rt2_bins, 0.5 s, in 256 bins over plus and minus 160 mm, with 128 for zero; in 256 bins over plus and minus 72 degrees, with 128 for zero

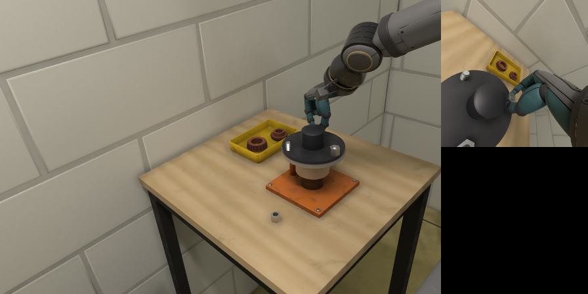R 470 -5 126, -1 1 -100, 95 -31 -1, 7, tips 12 26 104, 13 55 106, 5 37 54. Base. Camera 67 561 504, 69 -52 -51, -65 -75 -12

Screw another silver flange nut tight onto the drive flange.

0 129 128 128 128 129 195 215 128 126 128 128 130 128 128 128 132 128 128 128
